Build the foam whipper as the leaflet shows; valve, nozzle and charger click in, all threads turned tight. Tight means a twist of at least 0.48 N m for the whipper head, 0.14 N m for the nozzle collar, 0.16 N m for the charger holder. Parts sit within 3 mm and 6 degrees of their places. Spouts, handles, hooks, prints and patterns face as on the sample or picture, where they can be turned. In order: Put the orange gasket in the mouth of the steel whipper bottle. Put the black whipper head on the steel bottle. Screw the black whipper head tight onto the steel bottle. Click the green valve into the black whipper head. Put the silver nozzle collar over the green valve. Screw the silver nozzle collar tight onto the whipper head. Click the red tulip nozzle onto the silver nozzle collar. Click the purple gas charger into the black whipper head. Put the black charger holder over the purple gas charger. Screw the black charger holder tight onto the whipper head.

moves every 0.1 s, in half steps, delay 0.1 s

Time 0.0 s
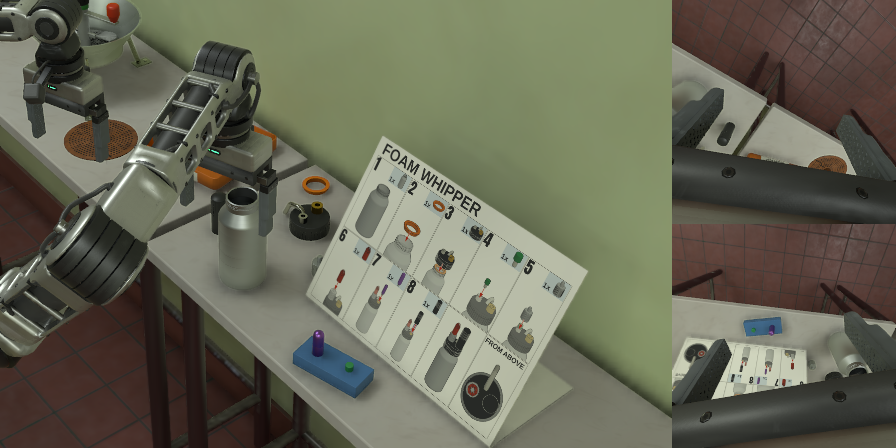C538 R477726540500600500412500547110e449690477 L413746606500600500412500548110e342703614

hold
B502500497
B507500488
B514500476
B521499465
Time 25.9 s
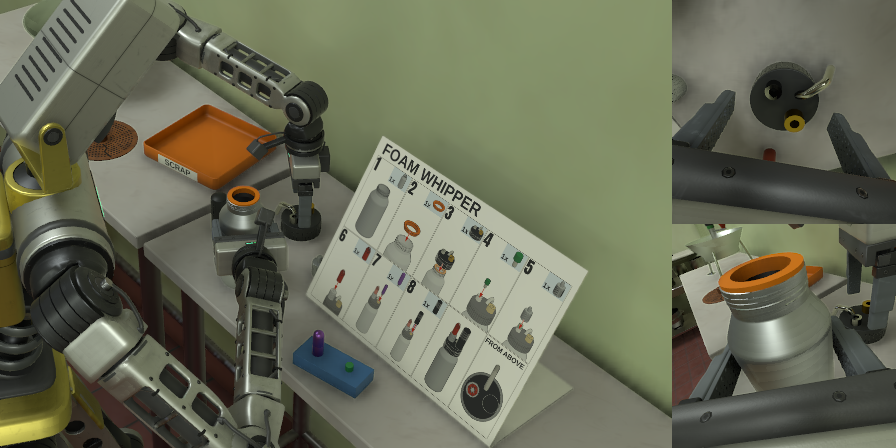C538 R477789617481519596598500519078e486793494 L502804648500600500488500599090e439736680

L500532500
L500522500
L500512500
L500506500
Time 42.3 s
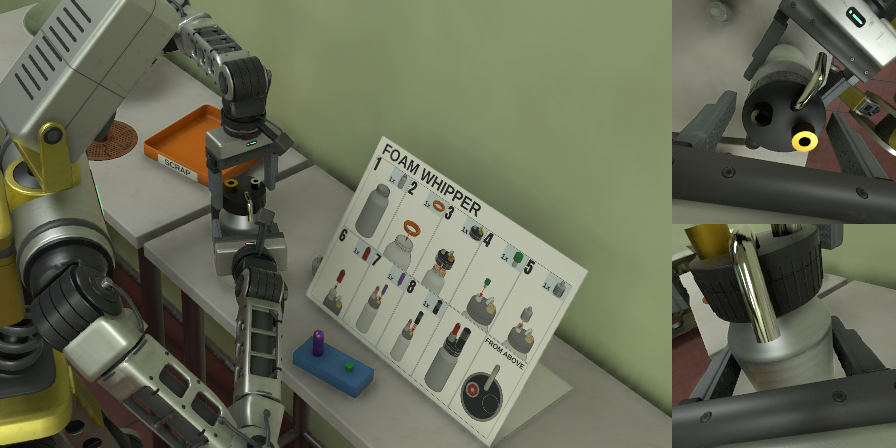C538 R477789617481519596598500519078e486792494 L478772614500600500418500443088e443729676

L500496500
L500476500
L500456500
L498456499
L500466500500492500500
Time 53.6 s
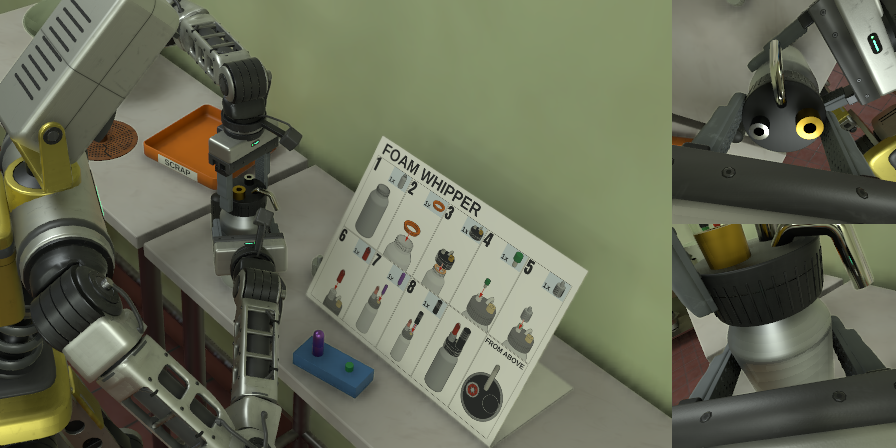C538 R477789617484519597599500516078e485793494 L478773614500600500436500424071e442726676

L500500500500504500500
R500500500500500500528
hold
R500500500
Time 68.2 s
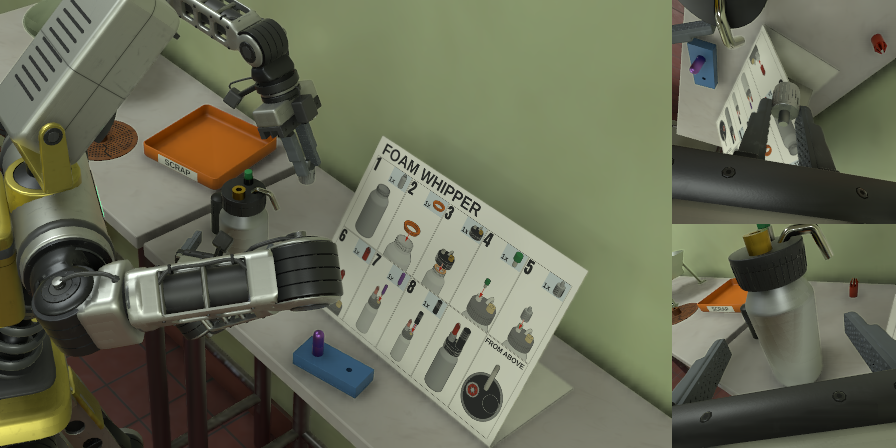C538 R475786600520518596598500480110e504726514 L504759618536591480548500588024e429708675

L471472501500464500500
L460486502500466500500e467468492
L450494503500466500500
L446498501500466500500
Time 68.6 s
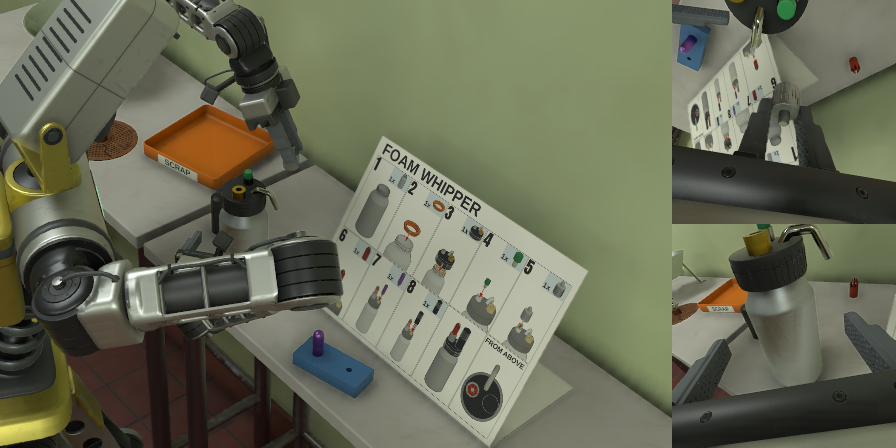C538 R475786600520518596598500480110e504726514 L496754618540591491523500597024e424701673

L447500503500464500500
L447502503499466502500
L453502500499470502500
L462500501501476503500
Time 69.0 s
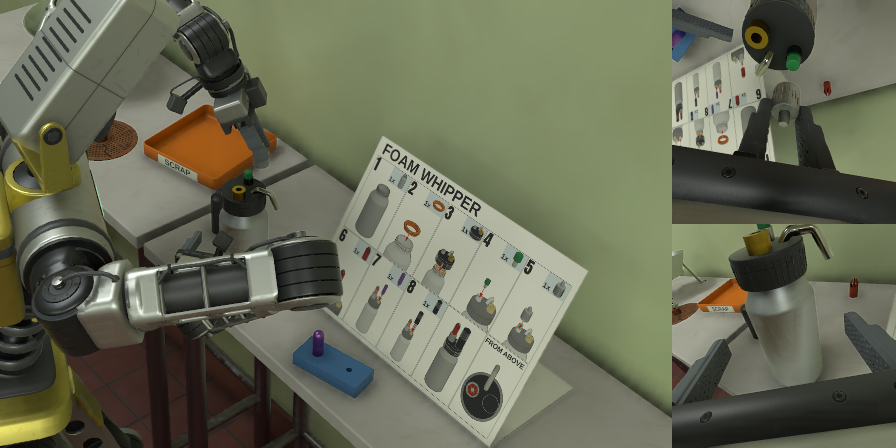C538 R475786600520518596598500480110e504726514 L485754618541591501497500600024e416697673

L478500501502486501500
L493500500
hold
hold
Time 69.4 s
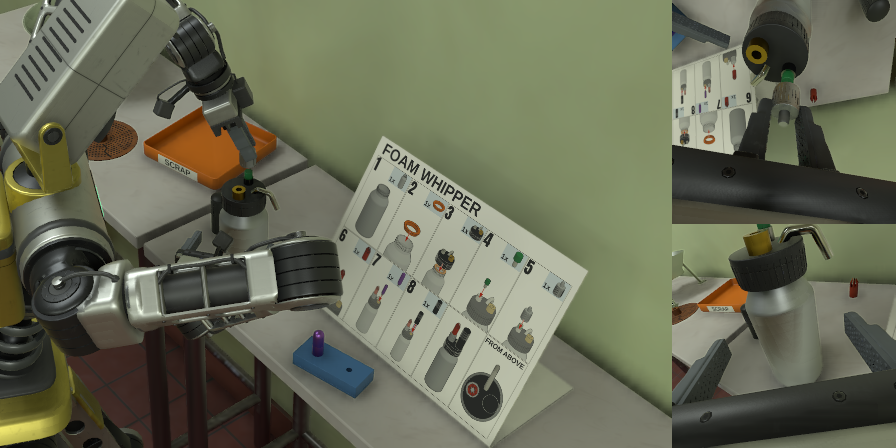C538 R475786600520518596598500480110e504726514 L481754619541591505488500599024e414695672

R502502515e504510500
R506504529497500501500e504524500
R509506540e506530506
R510508546e505534515
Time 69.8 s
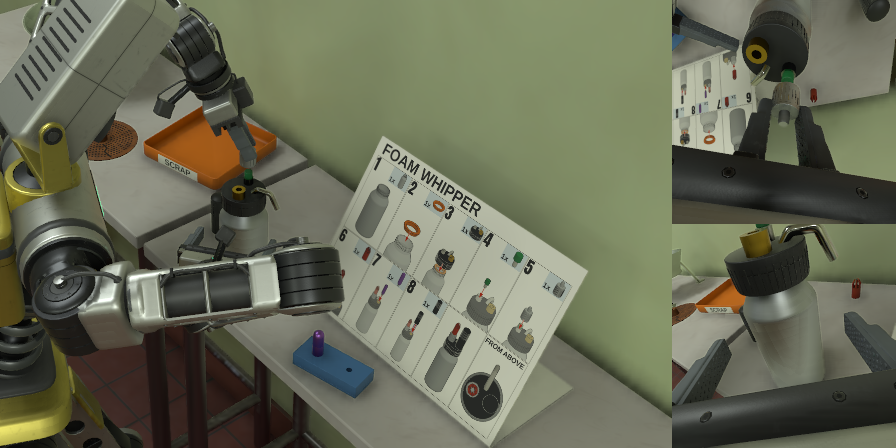C538 R476786605520519596598500479110e505728514 L481754619541591505488500599024e414695672

R510510546e504524525
R509508543e500512531
R506506536e499506530
R505506526e500506523 Le495496497
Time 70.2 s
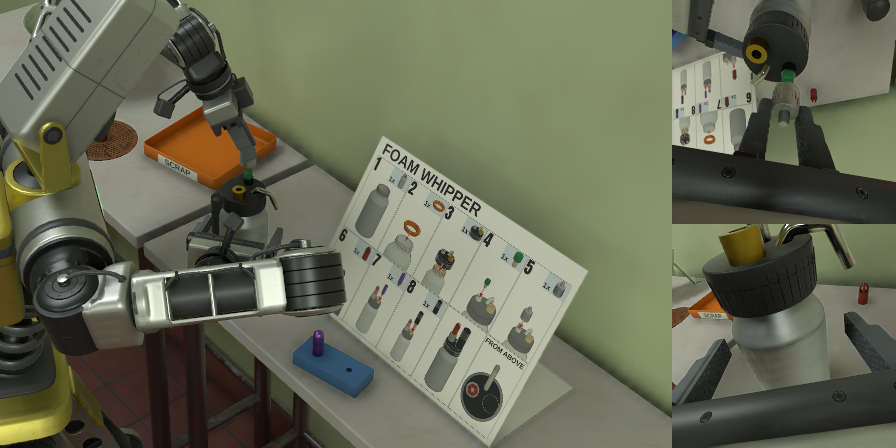C538 R478788615520519596598500480110e505733519 L481754619541591505488500599024e414695672

R503502514e498500515
Re499498506
hold
R502500501500500500460
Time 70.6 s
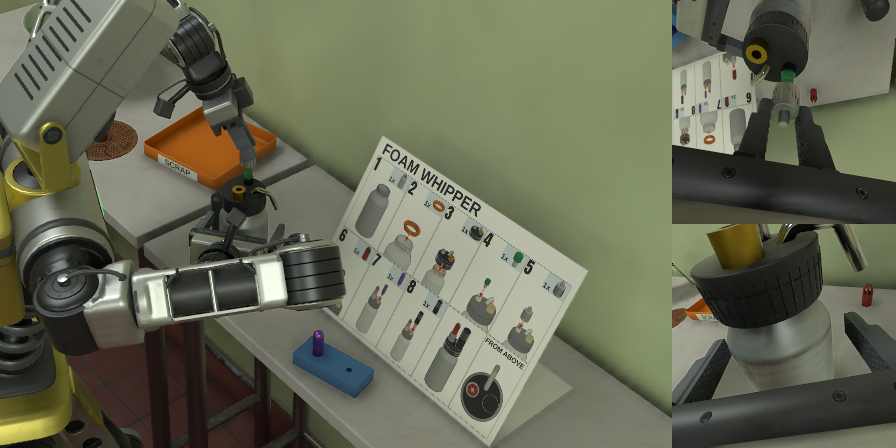C538 R479789617520520596598500480110e505733522 L481754619541591505488500599024e413694671

R500500500
hold
hold
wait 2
L501512498498498499500
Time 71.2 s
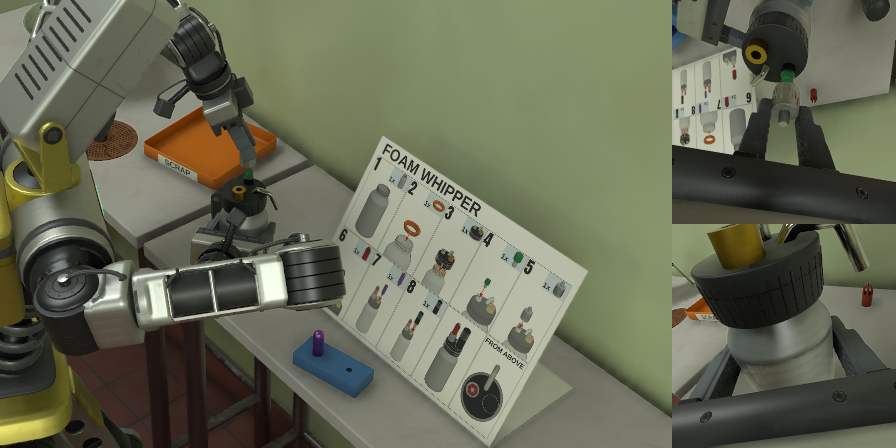C538 R479789617520519596598500480078e505733522 L481754619541591505488500599024e413694671

L503524499
L503530499
L503528499
L500522500
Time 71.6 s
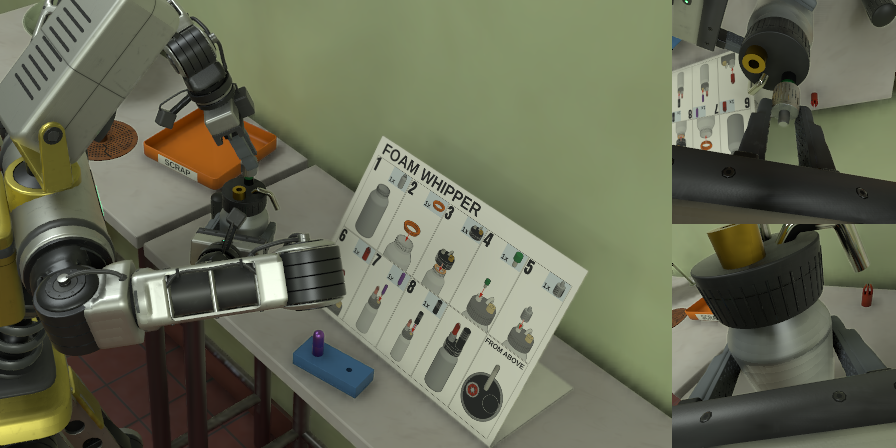C538 R479789617520520596598500480078e505733522 L481759618541591505487500599024e415695672

L500518500
L500518500
L500522500
L499520502
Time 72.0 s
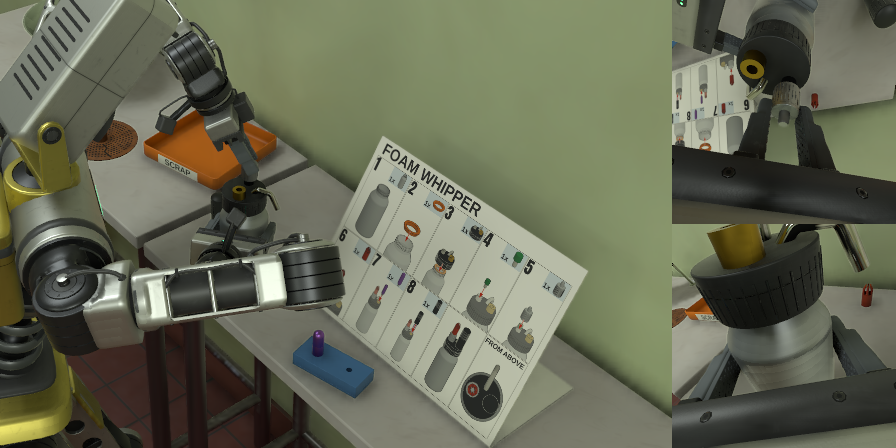C538 R479789617520519596598500480078e505733522 L481760618542590505487500599024e416695672

L499518502
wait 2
L499508502
L499498502
L499484502
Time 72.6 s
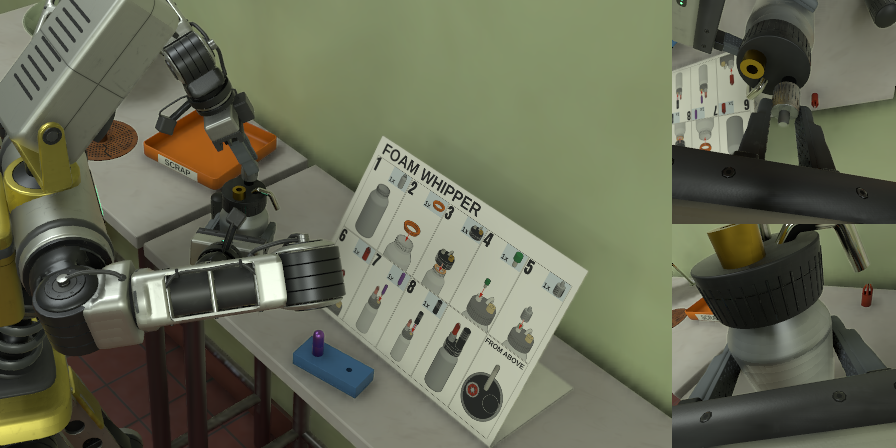C538 R479789617520519596598500480078e505733522 L482761618542591505487500599024e416695672

L500470500
L499468497e490488494
L500476500e491490492
L500486500
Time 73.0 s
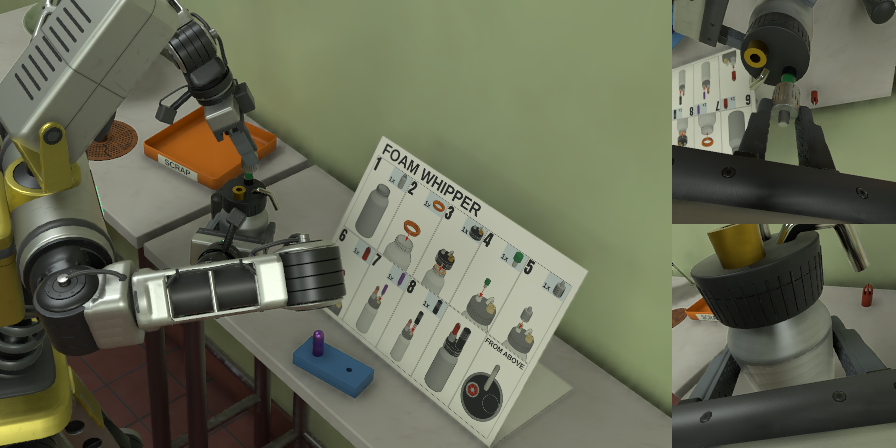C538 R479789617520519596598500480078e505733522 L481756618541591505487501599024e414695671

L500496500
hold
hold
L500508500
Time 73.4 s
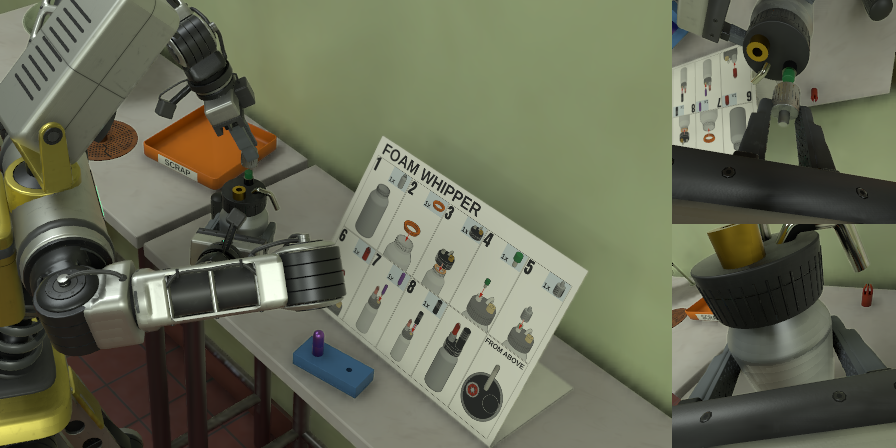C538 R479789617520519596598500480078e505733522 L481754619541591505487500599024e413694671

L498518499
L498522499
L500522500
L500518500
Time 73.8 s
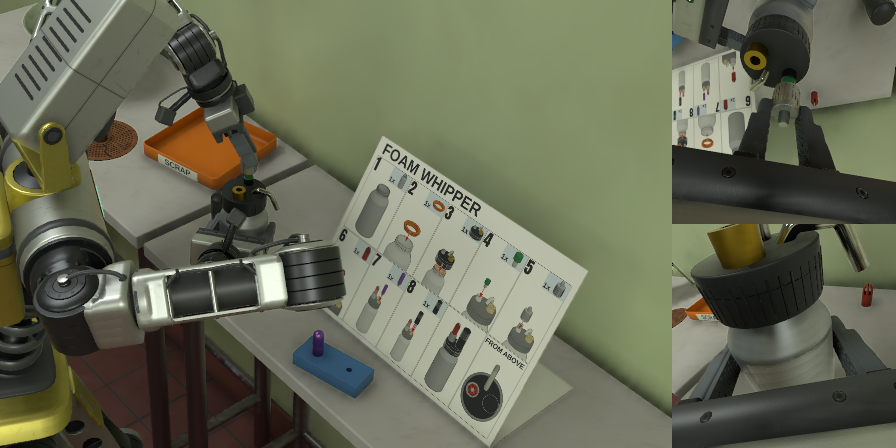C538 R479789617520519596598500480078e505733522 L481758618541591505487500599024e414695671

L500514500
hold
hold
hold
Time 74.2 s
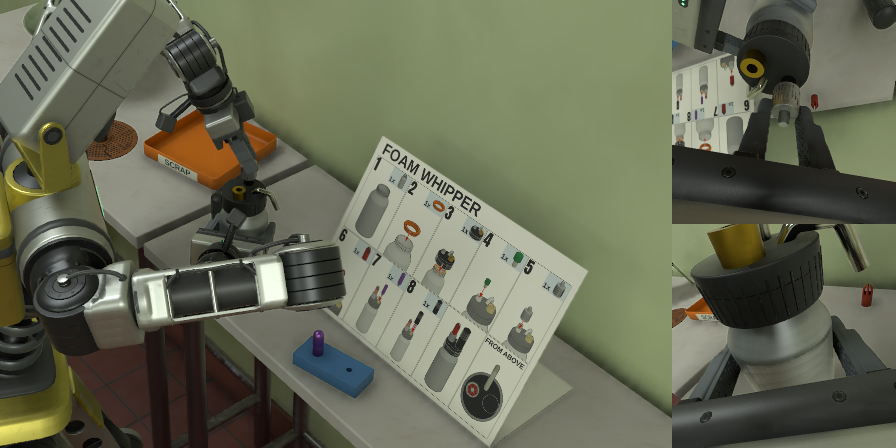C538 R479789617520519596598500480078e505733522 L481760618541591505487500599024e415695672

L500506500
L500510500
L500514500
L500514500
hold
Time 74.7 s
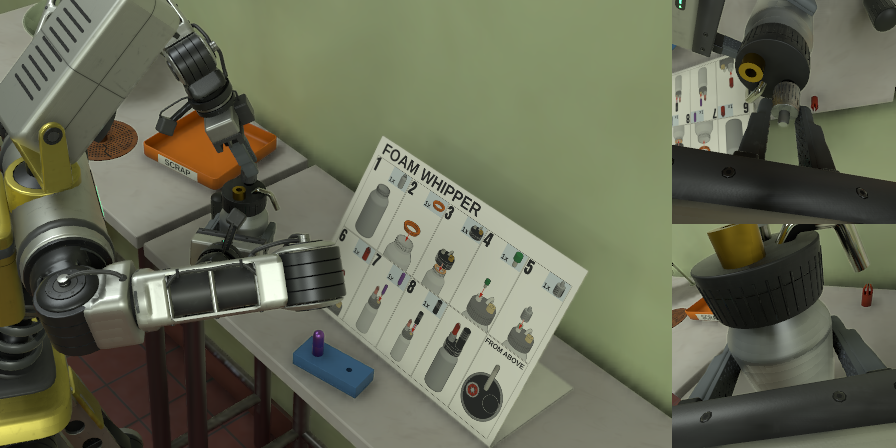C538 R479789617520519596598500480078e505733522 L481762618541591505487500599024e416696672

L500504500499500502500
hold
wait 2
L500502500499500502512
hold
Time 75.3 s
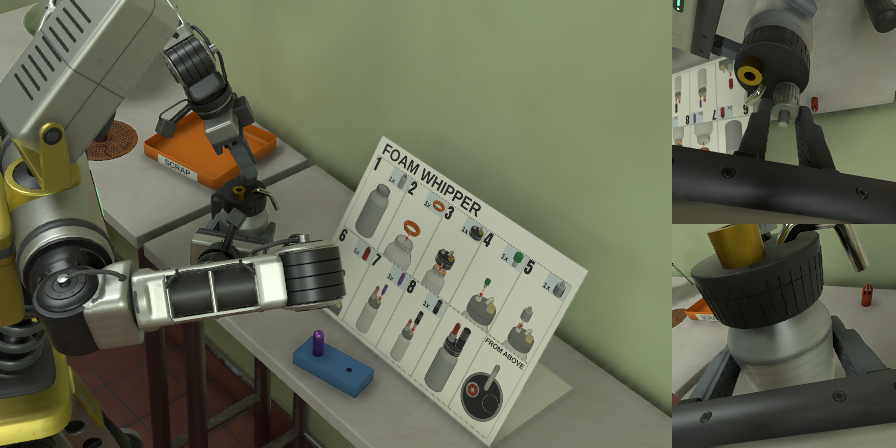C538 R479789617520519596598500480078e505733522 L481762618541591505487500599024e416696672

hold
hold
hold
L500500500499500509500
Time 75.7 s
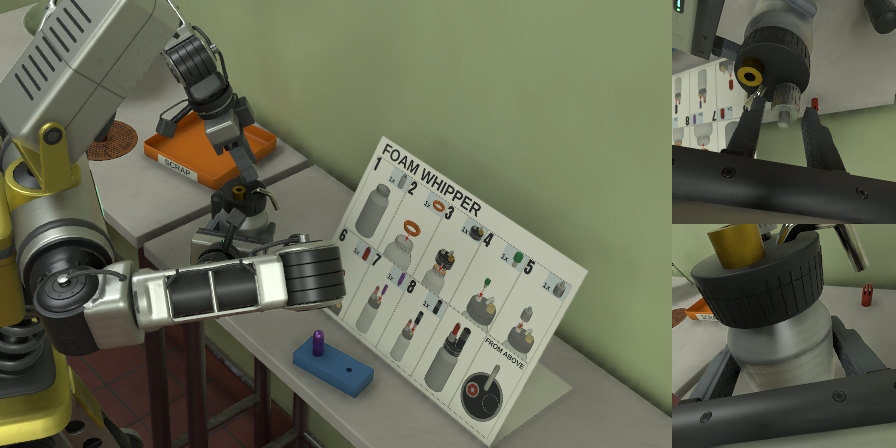C538 R479789617520519596598500480078e505733522 L481763618541591505487501599036e416696672

L497502501499500518500
L497504501498500527500
L497504498495500532500e529502487
L497504498494500534500
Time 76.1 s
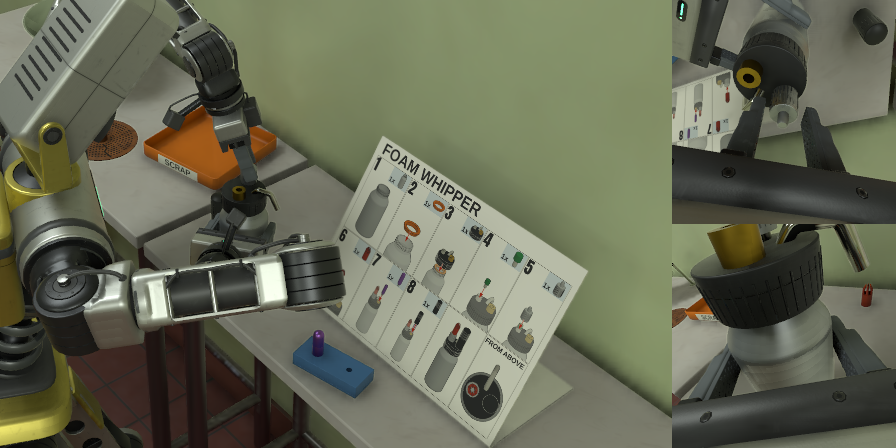C538 R479789617520519596598500480078e505733522 L481763618526597503487500599036e420696671

L496502500495500532500
L498502499497500528500
L498502499498500522500
hold
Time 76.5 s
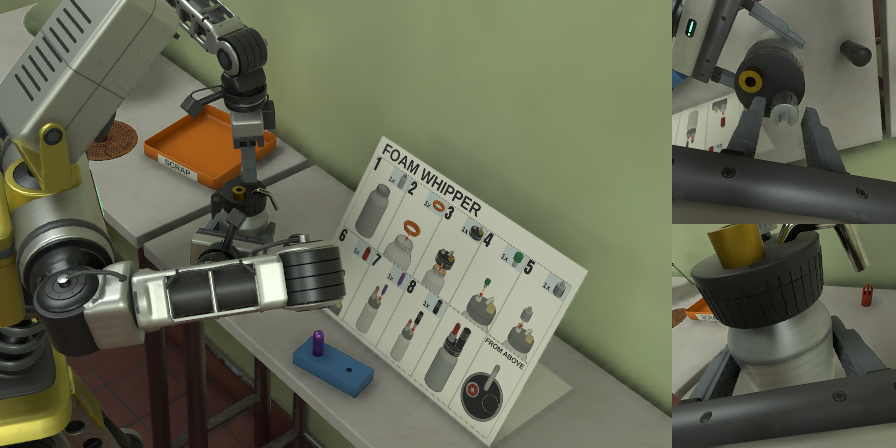C538 R479789617520519596598500480078e505733522 L480764618503600500487500599036e427698668

hold
L500500500500500500500
L500500500500500500481
hold
hold
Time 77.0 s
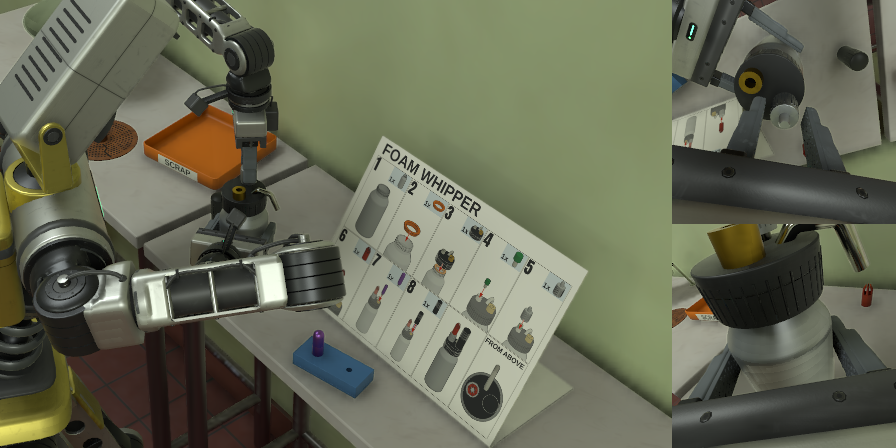C538 R479789617520519596598500480078e505733522 L480764618500600500487500599028e428698668

hold
L500500500500524500500
L500502500500568500492e508516510
L500504500500598500500
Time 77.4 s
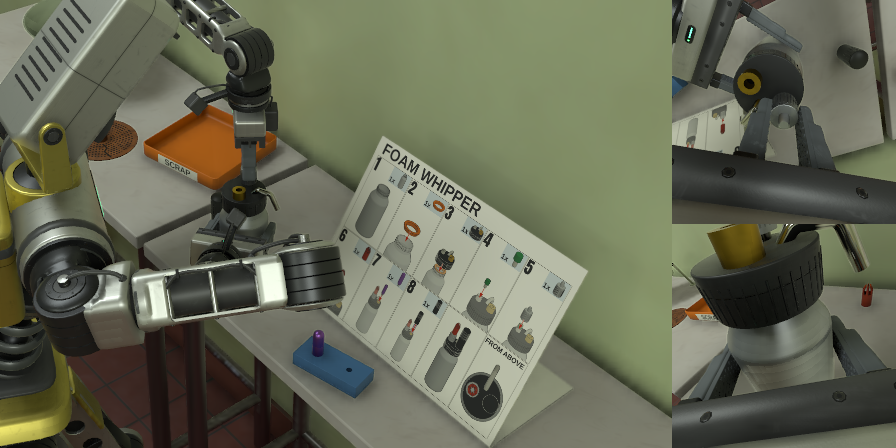C538 R479789617520519596598500480078e505733522 L480764618500600500494500600024e429699668

L500504500500606500500e512526514
L500504500500608500500
L500504500500608500500e513526513
L500504500500608500500
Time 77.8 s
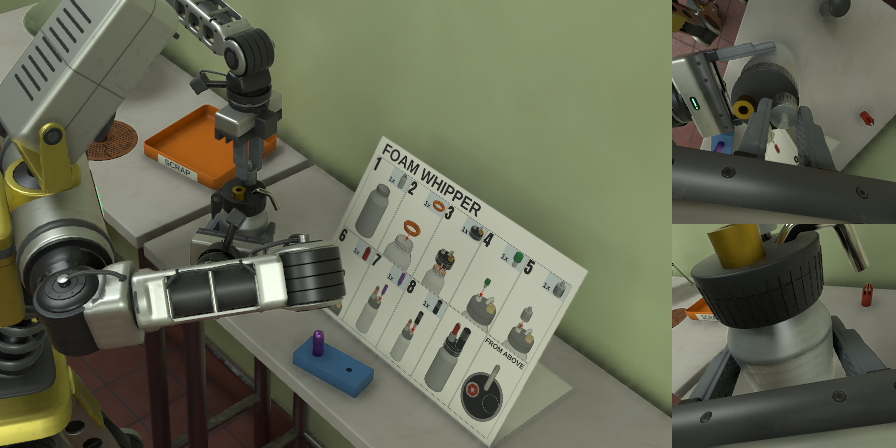C538 R479789617520519596598500480078e505733522 L480764618500600500566500575024e431705672

L500504500500606500500e510524511
L500504500500606500500
L500504500500608500500e508524510
L500504500498608499500
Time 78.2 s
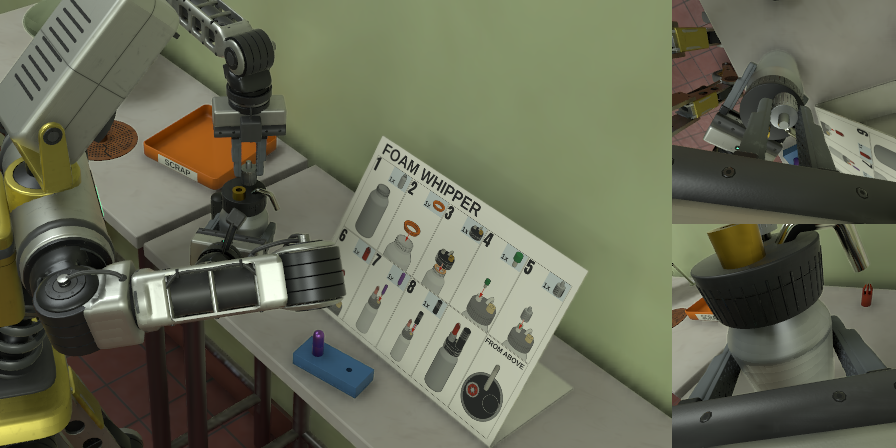C538 R479789617520519596598500480078e505733522 L480764618500600500600500504024e434710674

L500504500498608499500e509522508
L500504500500608500500
L500504500498608499500
L500504500498608499500e506522506
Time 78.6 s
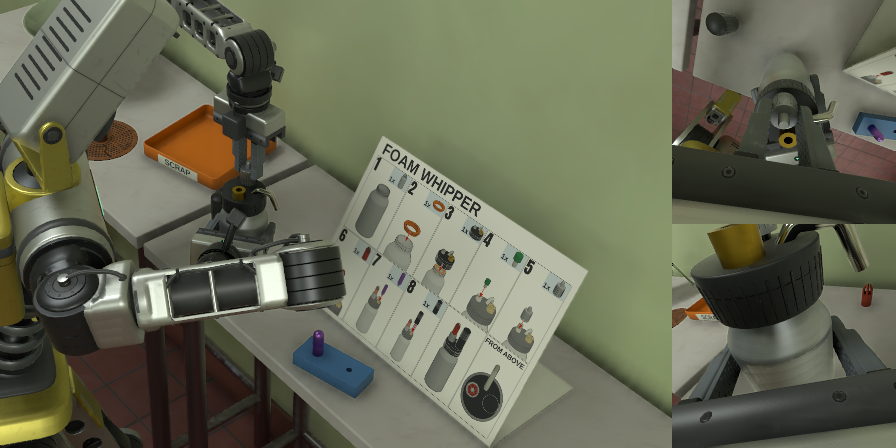C538 R479789617520519596598500480078e505733522 L480764618500600500571500430024e436714675

L500504500498608499500
L500502500498608499500
L500502500498606499500e507518504
L500500500498606499500
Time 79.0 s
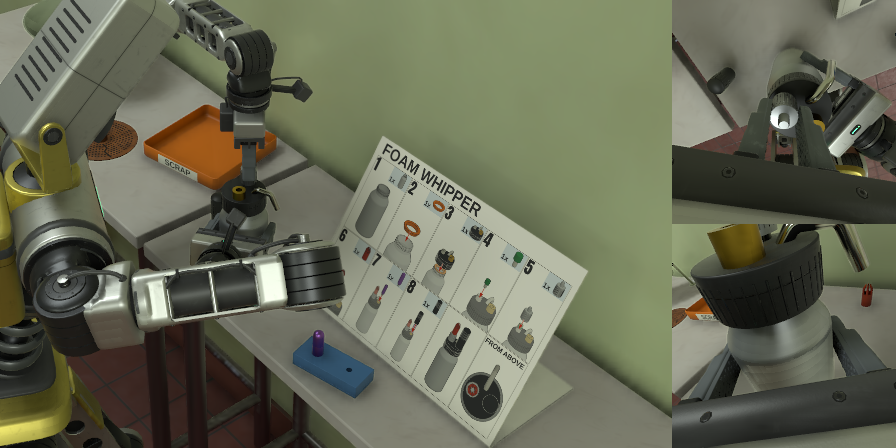C538 R479789617520520596598500480078e505733522 L480764618500600500497500400024e438720676

L500500500500608500500
L500500500500584500500e503512502
L500500500498540499500
hold
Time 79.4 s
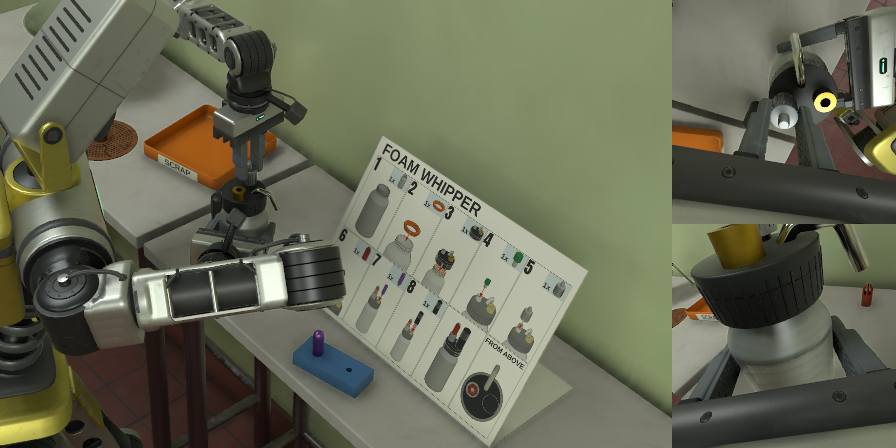C538 R479789617520520596598500480078e505733522 L480764618500600500430500428024e440723676

hold
L500500500500500500512
hold
hold
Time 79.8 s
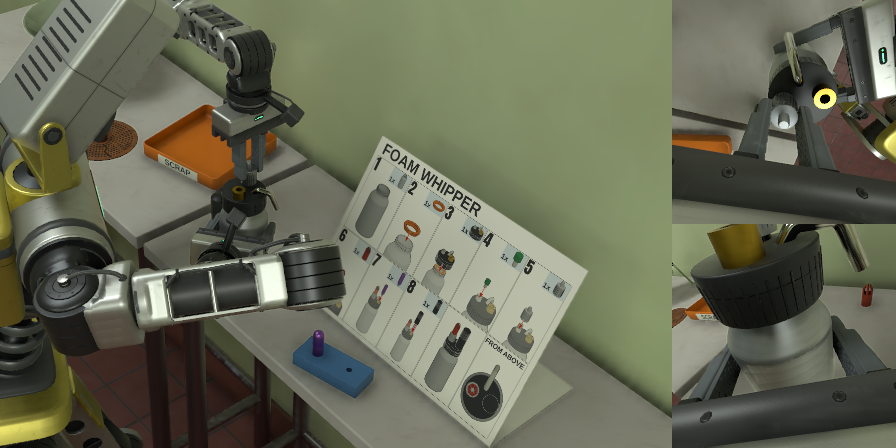C538 R479789617520520596598500480078e505733522 L480764618500600500427500432024e439723676

hold
L500500500499492502500
L500500500499454502500
L500500500500412500500
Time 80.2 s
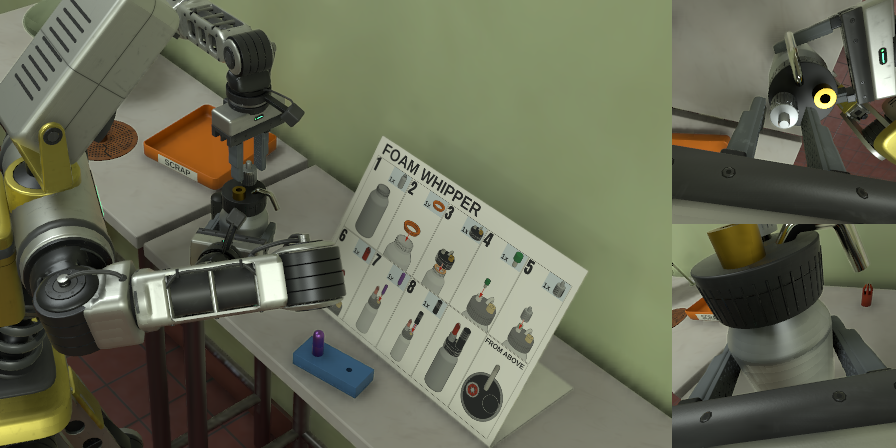C538 R479789617520519596598500480078e505733522 L480764618500600500429500430036e439723676

L500500500501394498500e491482499
L500500500500390500500
L500500500500390500500e490476497
L500500500500390500500
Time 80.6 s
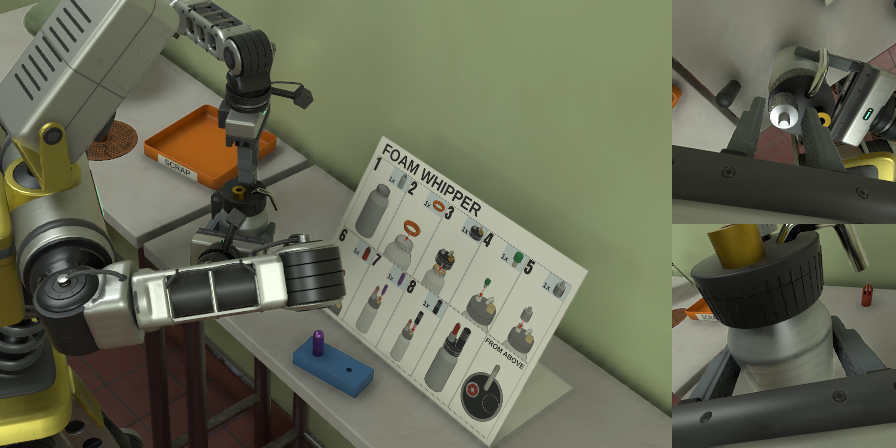C538 R479789617520519596598500480078e505733522 L480764618500600500494500400036e438720676

L500500500500392500500e489478496
L500500500500392500500
L500498500500390500500e490476494
L500500500500390500500
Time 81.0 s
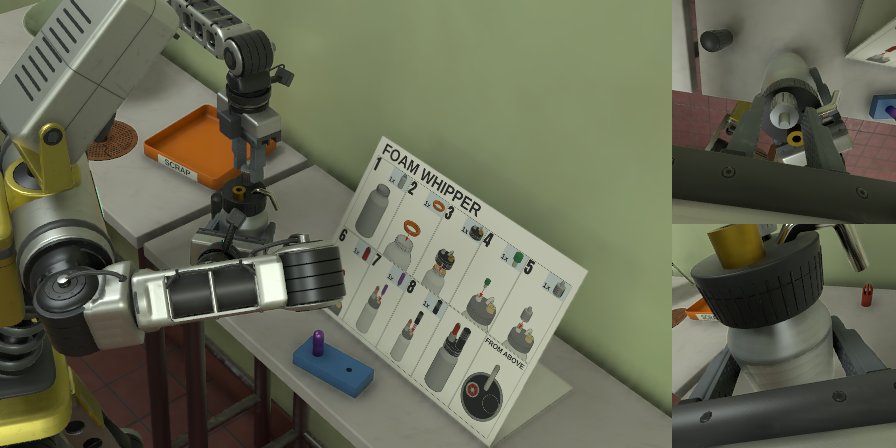C538 R479789617520519596598500480078e505733522 L480764618500600500577500436036e435713675

L500500500500390500500e490478494
L500500500500390500500
L500500500500390500500e489476491
L500500500499392502500
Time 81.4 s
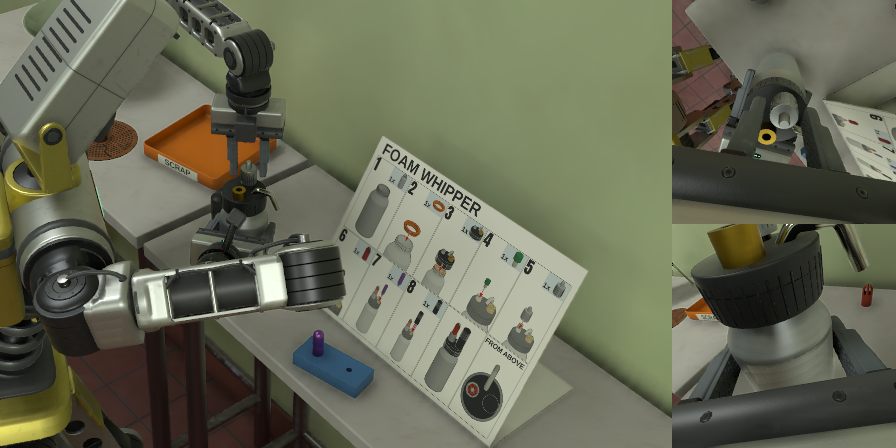C538 R479789617520519596598500480078e505733522 L480764618500600500599500515036e433708673

L500500500500392500500e487474490
L500500500500390500500
L500500500500390500500e487472487
L500500500500390500500
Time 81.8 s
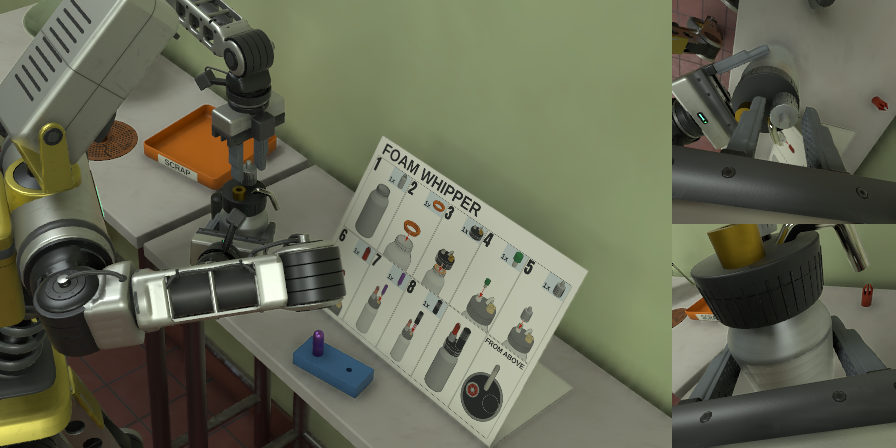C538 R479789617520519596598500480078e505733522 L480764618500600500564500577036e431704671

L500500500500390500500e488472486
L500500500500392500500
L500500500500392500500e486470480
L500500500500390500500
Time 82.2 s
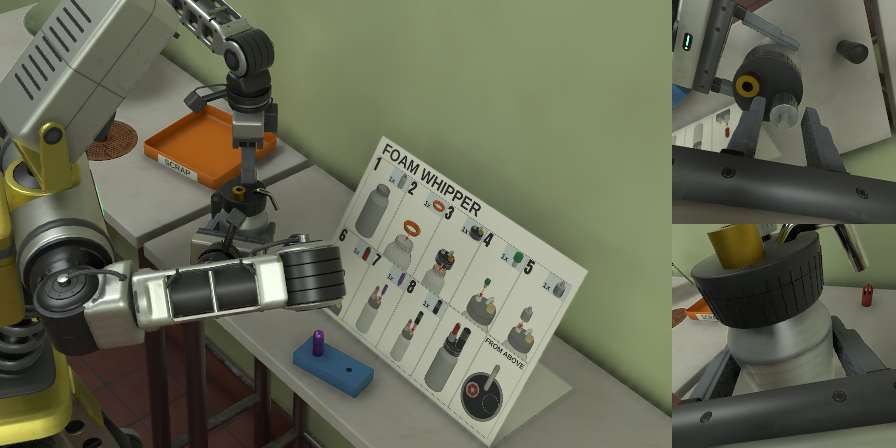C538 R479789617520519596598500480078e505733522 L480764618500600500486500599036e429698668

L500498500498390499500
L500500500498392499500e494490494
L500500500500392500500e502502501
L500500500499398502500e504508505
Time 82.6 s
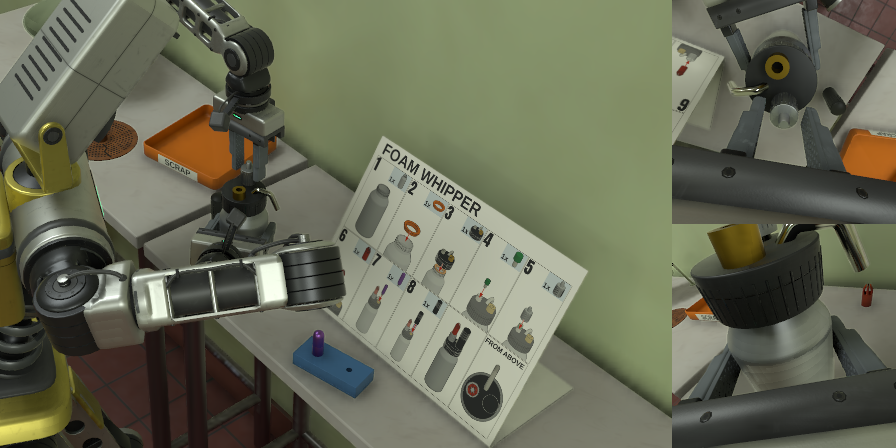C538 R479789617520519596598500480078e505733522 L480764618501600500418501557036e426694665

L500500500500436500500
L500500500500478500500e502504504
L500500500
L502500501500500500481
